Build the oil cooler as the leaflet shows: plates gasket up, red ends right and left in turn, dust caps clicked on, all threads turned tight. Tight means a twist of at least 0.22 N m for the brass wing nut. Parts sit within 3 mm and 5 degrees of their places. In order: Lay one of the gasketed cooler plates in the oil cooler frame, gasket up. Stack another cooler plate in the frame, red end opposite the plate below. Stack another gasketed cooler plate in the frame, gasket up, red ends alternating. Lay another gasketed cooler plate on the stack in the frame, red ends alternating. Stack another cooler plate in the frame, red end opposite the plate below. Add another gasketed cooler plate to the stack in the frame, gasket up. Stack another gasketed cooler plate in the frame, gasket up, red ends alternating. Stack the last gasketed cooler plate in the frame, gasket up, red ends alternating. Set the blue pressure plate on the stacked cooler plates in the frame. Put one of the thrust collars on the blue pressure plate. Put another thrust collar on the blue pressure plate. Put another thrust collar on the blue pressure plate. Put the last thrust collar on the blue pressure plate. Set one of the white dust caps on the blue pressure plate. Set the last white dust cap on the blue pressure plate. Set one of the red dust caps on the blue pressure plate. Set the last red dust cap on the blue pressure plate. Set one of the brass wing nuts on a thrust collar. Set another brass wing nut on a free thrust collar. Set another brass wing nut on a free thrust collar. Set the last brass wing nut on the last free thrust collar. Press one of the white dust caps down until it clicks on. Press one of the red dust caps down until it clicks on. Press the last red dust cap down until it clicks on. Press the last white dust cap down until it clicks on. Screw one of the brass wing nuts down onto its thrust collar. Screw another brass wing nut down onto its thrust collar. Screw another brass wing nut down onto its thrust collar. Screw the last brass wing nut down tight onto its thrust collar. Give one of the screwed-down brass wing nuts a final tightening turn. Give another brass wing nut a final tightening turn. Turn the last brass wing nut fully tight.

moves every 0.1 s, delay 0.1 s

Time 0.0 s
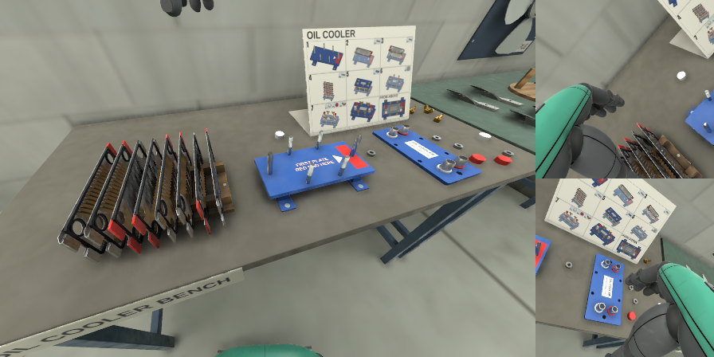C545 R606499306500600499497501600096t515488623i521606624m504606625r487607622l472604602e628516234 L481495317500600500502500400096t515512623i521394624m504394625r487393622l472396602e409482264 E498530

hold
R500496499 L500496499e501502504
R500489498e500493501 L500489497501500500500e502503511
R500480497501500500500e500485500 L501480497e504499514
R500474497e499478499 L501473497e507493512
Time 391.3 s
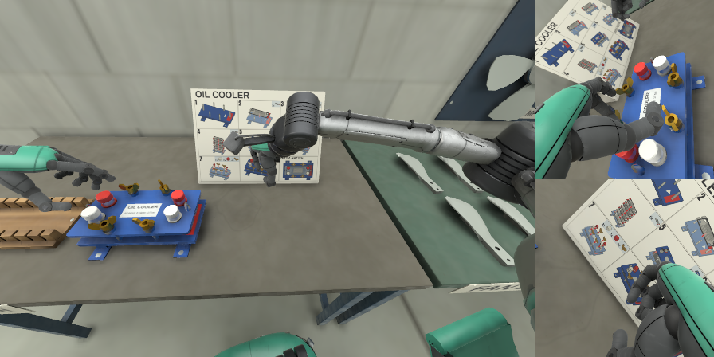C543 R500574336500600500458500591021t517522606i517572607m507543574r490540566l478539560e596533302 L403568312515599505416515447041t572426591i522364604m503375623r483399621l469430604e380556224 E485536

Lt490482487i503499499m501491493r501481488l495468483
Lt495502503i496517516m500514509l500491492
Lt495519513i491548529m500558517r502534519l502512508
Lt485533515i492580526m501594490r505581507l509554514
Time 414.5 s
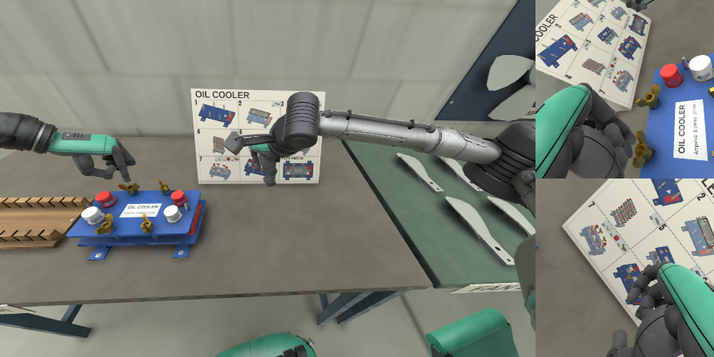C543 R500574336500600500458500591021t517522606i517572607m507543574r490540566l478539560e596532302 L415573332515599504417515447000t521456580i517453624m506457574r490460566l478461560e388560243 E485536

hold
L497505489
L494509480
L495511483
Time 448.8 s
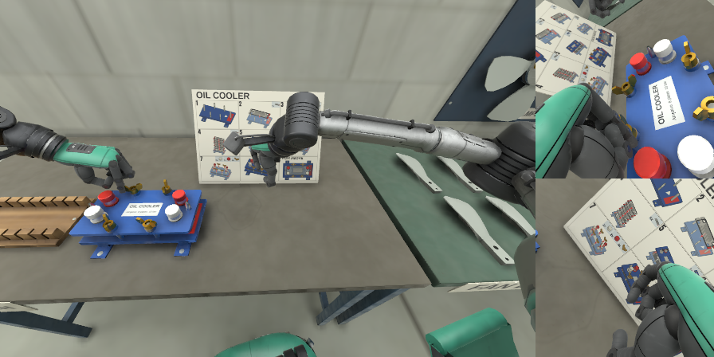C542 R500574337500600500458500591021t517522606i517572607m507543574r490540566l478539560e595533303 L410581331516599499405515472000t521456580i519458622m506457574r490460566l478461560e389558250 E485536

hold
L498499511501497501500i497489504
L496500512501488501500i497490503
L496500513501480500500i497489504
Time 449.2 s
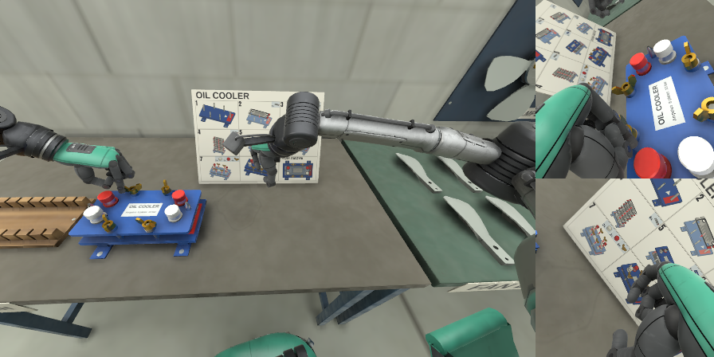C542 R500574337500600500458500591021t517522606i517572607m507543574r490540566l478539560e595533303 L410581331516599499406515470000t521456580i519458622m506457574r490460566l478461560e389558250 E485536

L495499513502484500500
Li496489503
Li496487504
hold
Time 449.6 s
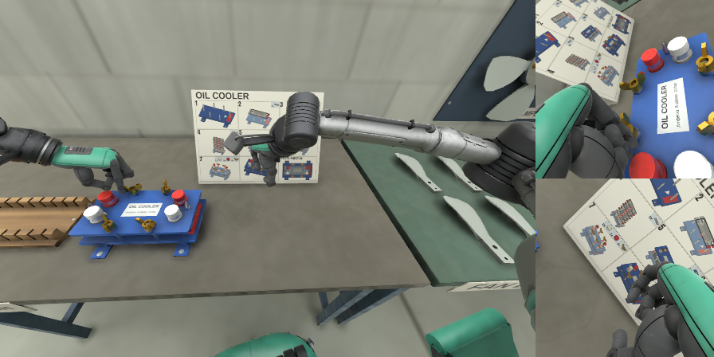C542 R500574337500600500458500591021t517522606i517572607m507543574r490540566l478539560e595533304 L410581331516599502412515455000t521457581i518459622m506457574r490460566l478461560e387559244 E485536

L495499511i495485504
L496499501i495483505
L497496490i495483505
L499490490i495484504
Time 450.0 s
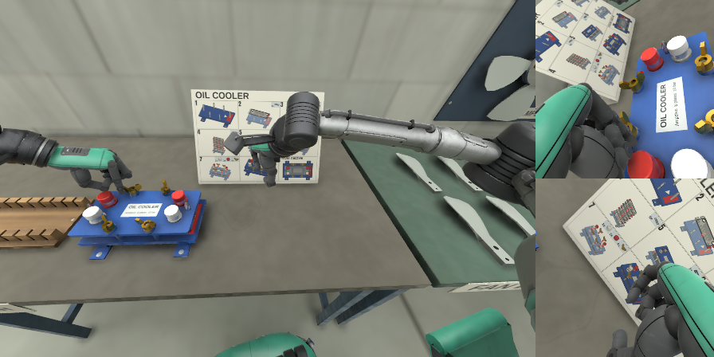C543 R501574336500600500458500591021t517522606i517572607m507543574r490540566l478539560e596533302 L410580328515599503412515454000t521456580i517448626m506457574r490460566l478461560e385559239 E485536

L499482493499498500500i496489502e494491494
L488469492498491501500i500505499
L474458488498484503500i502511497
L467455486497480503500i502512497
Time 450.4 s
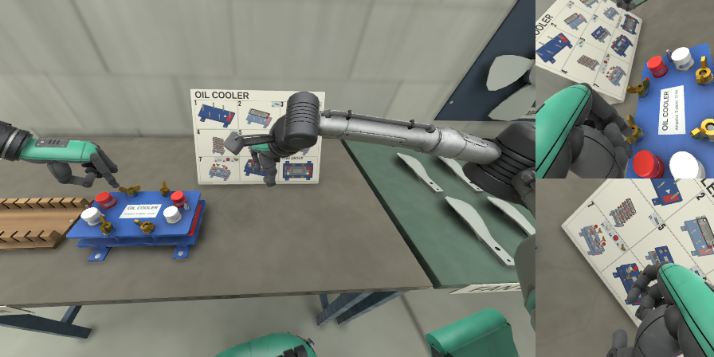C543 R500575336500600500458500591021t517522606i517572607m507543574r490540566l478539560e595533302 L404568324513599503418512444000t521456580i516446626m506457574r490460566l478461560e381554235 E485536

L464458486496479503500
L459471484496476504500i500503499
L454484481497473505500i500501500
L453494480497472505500
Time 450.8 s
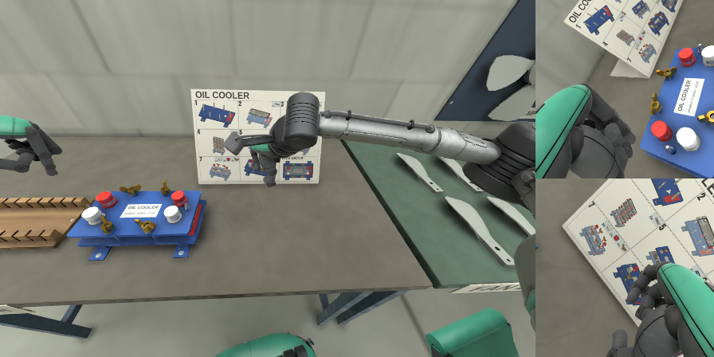C543 R500575336500600500458501591021t517522606i517572607m507543574r490540566l478539560e596533302 L387556317506600502442505419000t521456580i517452624m506457574r490460566l478461560e377545224 E485536

L457498481498475505500
L468500486498481504500
L479501491499487503500
L490501496
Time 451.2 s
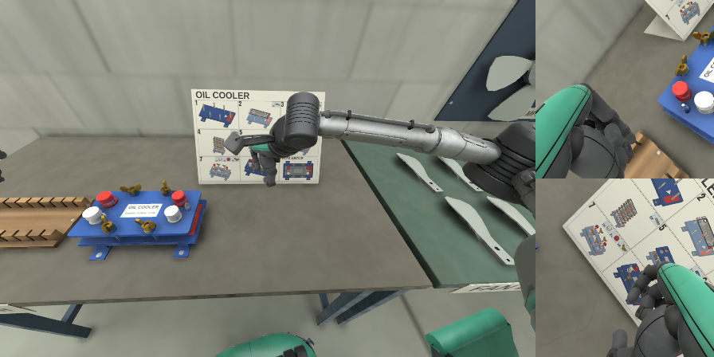C543 R501575336500600500458500591021t517522606i517572607m507543574r490540566l478539560e596533302 L373555311501600500468501405000t521456580i517452625m506457574r490460566l478461560e375539214 E485536

L497500499500498501500
hold
hold
hold
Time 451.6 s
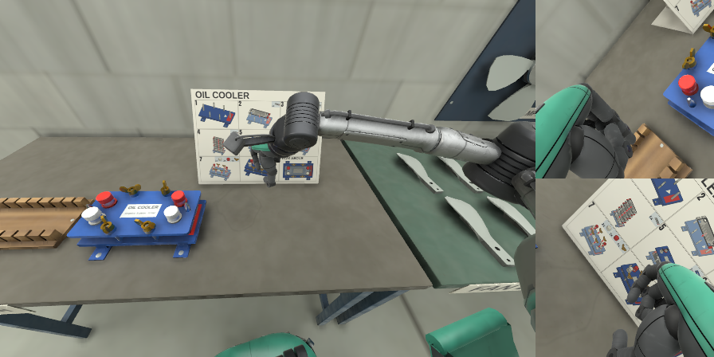C543 R500575336500600500458500591021t517522606i517572607m507543574r490540566l478539560e596533302 L372555311500600500470500405000t521456580i517452625m506457574r490460566l478461560e375539213 E485536

hold
L501500500
hold
L501500500
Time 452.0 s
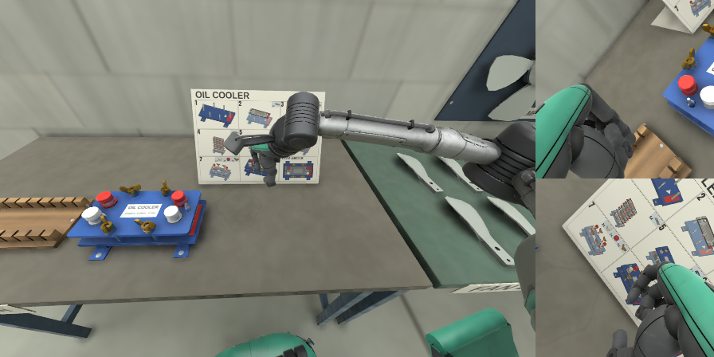C543 R500575336500600500458500591021t517522606i517572607m507543574r490540566l478539560e596533302 L372555311500600500470500405000t521456580i517452625m506457574r490460566l478461560e375539213 E485536

hold
hold
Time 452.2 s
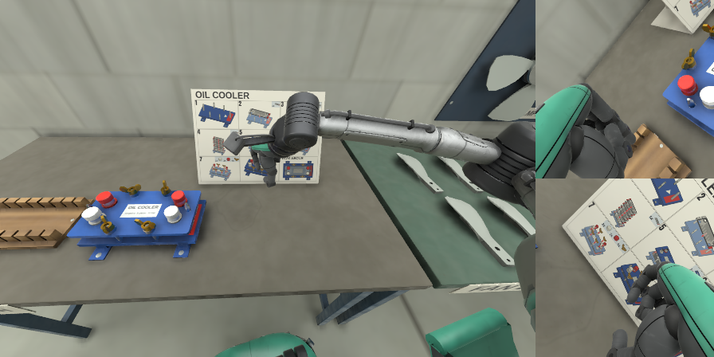C543 R500575336500600500458500591021t517522606i517572607m507543574r490540566l478539560e596533302 L372555311500600500470500405000t521456580i517452625m506457574r490460566l478461560e375539213 E485536

hold
hold
hold
hold
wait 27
done
